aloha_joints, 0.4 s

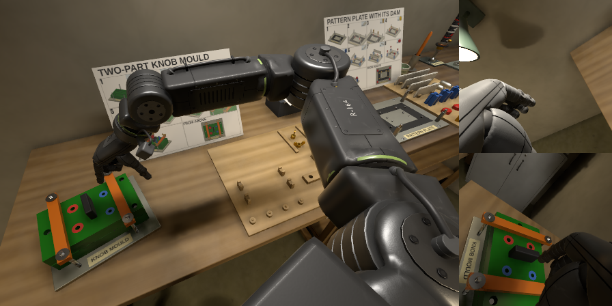R joints 97 44 -94 114 88 -53 14, 476 -48 172, -1 1 -100, 52 86 0, 59, tips 13 -10 103, 12 88 104, 5 37 63, -8 34 55, -17 32 50. L joints -6 118 26 109 103 -64 33, 476 343 345, 0 0 -100, -100 0 0, 81, tips 13 10 103, 18 -89 104, 3 -90 105, -11 -90 102, -24 -88 86. Torso joints 664. Base. Head -38 46. Camera 117 -49 536, 55 -43 -72, -62 -78 0
[-0.112, 2.064, 0.446, 1.911, 1.806, -1.116, 0.573, 1.00, 0.013, 0.010, 0.103, 0.018, -0.089, 0.104, 0.003, -0.090, 0.105, -0.011, -0.090, 0.102, -0.024, -0.088, 0.086, 1.693, 0.770, -1.634, 1.994, 1.528, -0.919, 0.243, 0.74, 0.013, -0.010, 0.103, 0.012, 0.088, 0.104, 0.005, 0.037, 0.063, -0.008, 0.034, 0.055, -0.017, 0.032, 0.050, 0.664, 0.000, 0.000, 0.000, -0.669, 0.797]

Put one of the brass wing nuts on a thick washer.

[-0.111, 2.064, 0.446, 1.912, 1.806, -1.117, 0.574, 1.00, 0.013, 0.010, 0.103, 0.018, -0.089, 0.104, 0.003, -0.090, 0.105, -0.011, -0.090, 0.102, -0.024, -0.088, 0.086, 1.657, 1.084, -1.640, 2.116, 1.496, -0.918, 0.203, 0.40, 0.013, 0.011, 0.105, 0.012, 0.071, 0.105, 0.005, 0.037, 0.063, -0.008, 0.034, 0.055, -0.017, 0.032, 0.050, 0.664, 0.000, 0.000, 0.000, -0.668, 0.797]
